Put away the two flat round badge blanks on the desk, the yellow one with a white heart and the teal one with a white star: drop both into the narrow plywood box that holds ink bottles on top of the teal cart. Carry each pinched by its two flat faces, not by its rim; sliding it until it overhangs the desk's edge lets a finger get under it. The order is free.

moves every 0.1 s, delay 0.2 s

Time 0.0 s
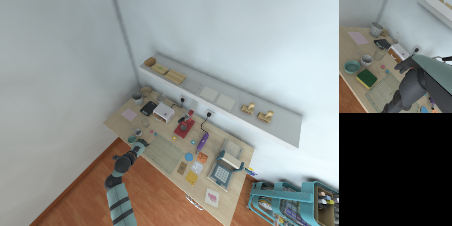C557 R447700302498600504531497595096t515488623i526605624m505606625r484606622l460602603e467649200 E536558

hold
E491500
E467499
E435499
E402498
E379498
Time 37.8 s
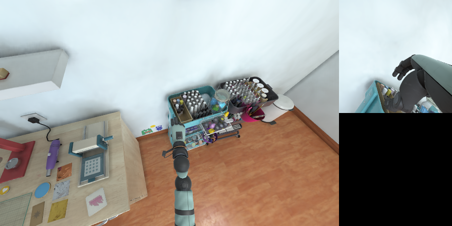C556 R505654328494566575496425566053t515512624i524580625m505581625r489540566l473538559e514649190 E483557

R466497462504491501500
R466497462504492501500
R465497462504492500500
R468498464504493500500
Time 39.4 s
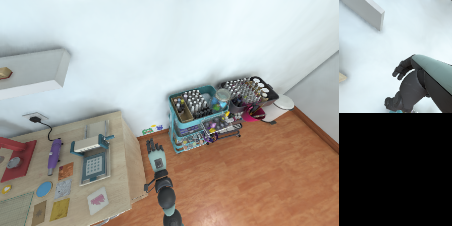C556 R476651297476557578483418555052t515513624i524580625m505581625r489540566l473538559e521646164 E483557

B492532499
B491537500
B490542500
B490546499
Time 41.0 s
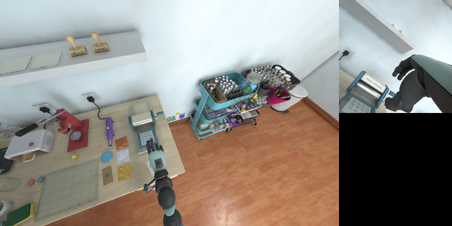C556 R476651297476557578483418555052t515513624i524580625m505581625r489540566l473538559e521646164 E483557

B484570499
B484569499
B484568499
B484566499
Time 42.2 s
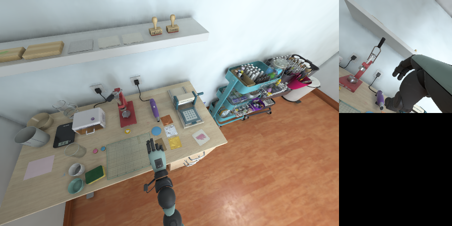C556 R476651297476557578483418555052t515513624i524580625m505581625r489540566l473538559e522646164 E483557

B491538500
B492534499
B493529499
B494524500
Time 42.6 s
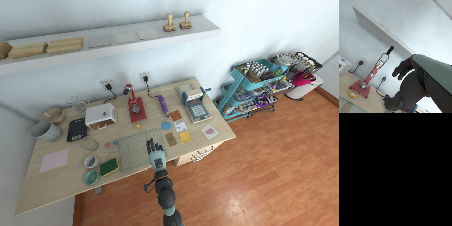C556 R476651297476557578483418555052t515513624i524580625m505581625r489540566l473538559e521646164 E483557

B496519500
B497515500
B498510500
hold
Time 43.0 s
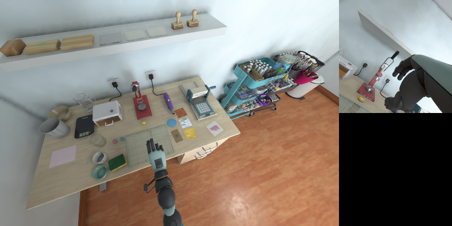C556 R476651297476557578483418555052t515513624i524580625m505581625r489540566l473538559e522646164 E483557

hold
hold
hold
hold
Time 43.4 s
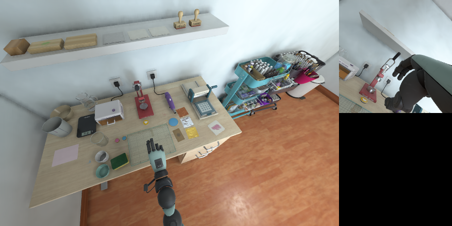C556 R476651297476557578483418555052t515513624i524580625m505581625r489540566l473538559e521646164 E483557

hold
R494506517493500498500t500497500i500503500m500503500
R487512533485500495500t500494500i501506500m500506500
R484511541483499494500t500491500i501509500m500509500
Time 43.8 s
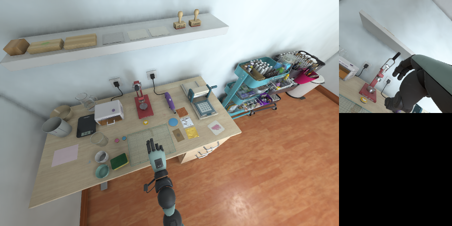C556 R476651297476557578483418555052t515513624i524580625m505581625r489540566l473538559e521646164 E483557

R486513538482499494500t500490500i501510500m500510500
R487514537482500494500
R486513539482500494500
R485514539482500494500
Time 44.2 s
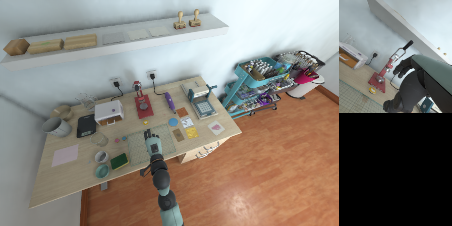C556 R471658312481576562477435573069t515505624i524589625m505589625r489540566l473538559e515649184 E483557

R485514538483500494500
R485514538483499494500
R486515538482499494500
R487516537483500495500
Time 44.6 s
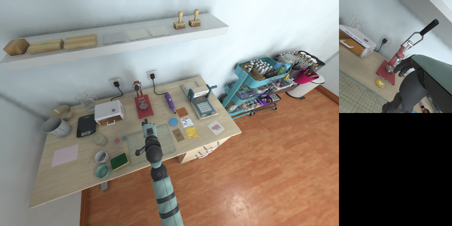C556 R465665329488592539472460587077t515501624i525593625m505593625r489540566l473538559e507646209 E483557

R488518533483500495500
R490518528484500494500
R492517525486500495500
R494513516490500497500
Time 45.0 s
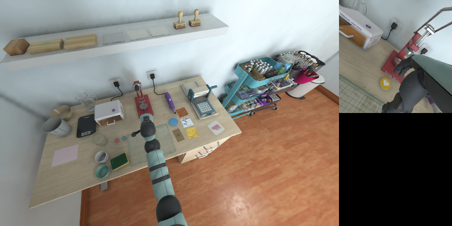C556 R459673344496599512469487594077t515501624i525593625m505593625r489540566l473538559e499634235 E483557

R498506506495500498500
R500502500499500499500
R500501499
hold
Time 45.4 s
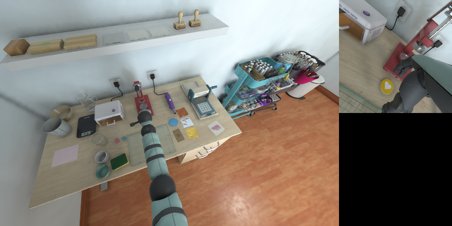C556 R457678351501600496469504595077t515501624i525593625m505593625r489540566l473538559e494622249 E483557

R500501501t500506500i500496500m500496500
R499503502501500501500t500509500i499492500m500493500
R499504503502500501500t500507500i499489500m500490500
R500505502t500506500i499494500m500495500
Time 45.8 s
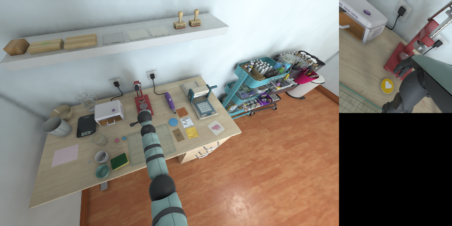C556 R457678351501600497469503595075t515502624i525592625m505593625r489540566l473538559e494622249 E483557

R499505502501500500500t500505500i500495500m500495500
R499504503502500500500t500503500i500499500m500499500
R498504503502500501500t500506500i500496500m500497500r500500498l500500498
R498505503502500501500t500501500i500499500r500499500l500500501
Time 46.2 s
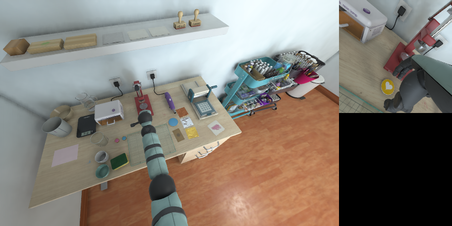C556 R456680352500600499469501595058t515511624i524583625m505584625r489540566l473538559e494622250 E483557

R499506503t500503500i500498500l500499500
R500510501t500499500i500501500m500499500l500500501
R500513500m500499500r500500501
R500514500
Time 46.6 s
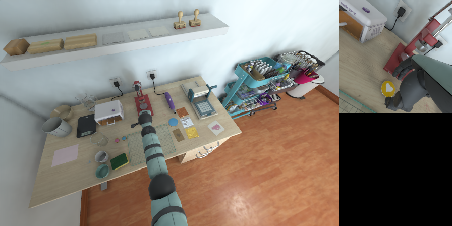C556 R456683354500600502469498595051t515514624i523580625m505581625r489540565l473537560e493622250 E483557

R500510500
hold
hold
R500500501
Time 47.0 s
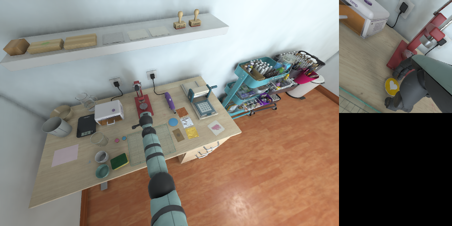C556 R456688354500600501469499595052t515514624i524581625m505581625r489540566l473538560e493620251 E483557

hold
R500500500
R500500500t500503500i500496500m500497500
R499500501t500507500i499493500m500493500
R499499501t500510500i499490500m500490500
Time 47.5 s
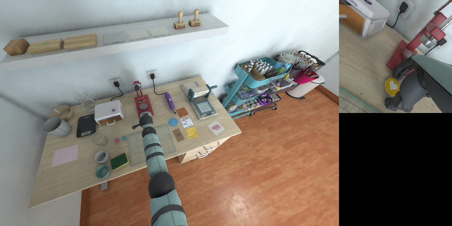C556 R456688354500600502469498595052t515513624i524581625m505581625r489540566l473538560e493620251 E483557

Rt500511500i499489500m500489500
Rt500510500i499489500m500489500
Rt500499500i500501500m500500499
Rt501505499i500497499m500497499r500501498l500500499
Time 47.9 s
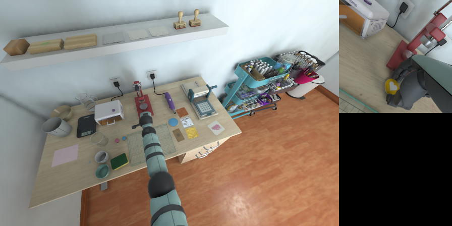C556 R455688354500600502469498595034t515522624i523571625m505571625r489540566l473538560e493620252 E483557

R501502498t501506499i500497499m500496499r500500497l500500497
hold
R501502498r500500497
R501501496496500499500r500500497l500500498
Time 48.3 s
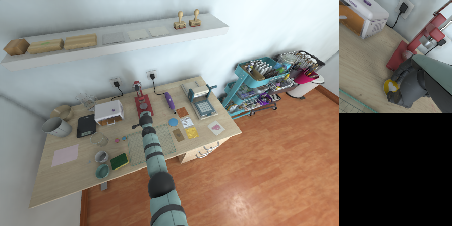C556 R456688354500600502469498595025t515527624i522567625m505568625r489540565l473538559e493620251 E483557

R502500493490500497500l500500498
R504500491487500495500r500500497l500500498
R505500488488500496500l500500498
R505500483492500497500
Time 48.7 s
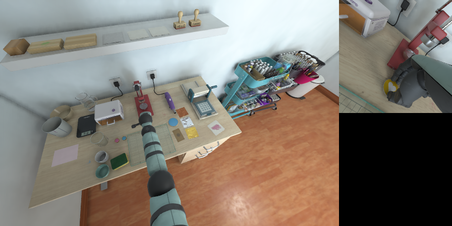C556 R456687353501600495469505595025t515526624i522566625m505567625r489540561l473538556e492618253 E483557

R507501480r500501498l500501498
R507501479502500501500
R507501481508500503500
R506500482511500504500
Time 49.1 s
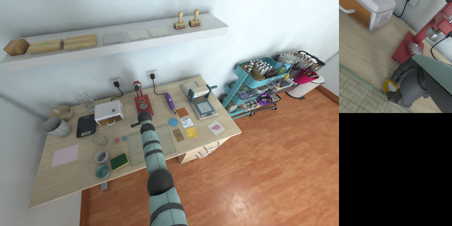C556 R458687346506598483470518594025t515526624i522566625m505567625r489540559l473538553e493619252 E483557

R505500483512500504500r500501500l500501499
R504500488509500503500
R502501494504500502500
hold
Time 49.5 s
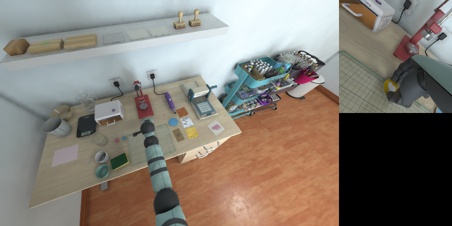C556 R461687338501600498469502595024t515526624i522566625m505567626r488541558l473539552e498634236 E483557

hold
hold
Rt500504499i500499500m500498499l500500501
R499501500499500499500t500498499i500504500m500503499r500499503l500499504
Rt500492500i501510500m500509500r500498507l500499505
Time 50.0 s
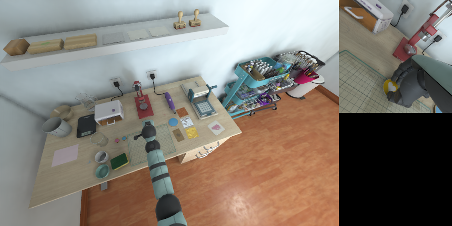C556 R461686337499600501469499595024t515526624i522566625m505566625r488542558l472539552e499636233 E483557

R499501500499500500500t500489500i501511500m500511500r500498507l500499505
R500501499498500500500t500489501i501511501r500499506l500499504
R500500500498500499500t500495500l500499503
R499499501i500502500
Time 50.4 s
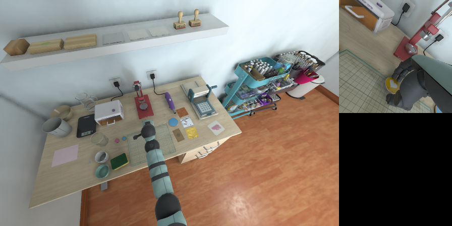C556 R461687337500600499469501595041t515519624i523575625m505576625r489540564l473538557e499635234 E483557

R499500499499499500500i500499500
R502501492
R506501483
R511501467
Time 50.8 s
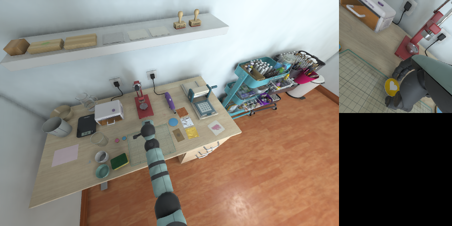C556 R461687336501600497469503595047t515516624i523578625m505578625r489540566l473537559e498635235 E483557

R516501454
R518501449
R517501449
R517500450
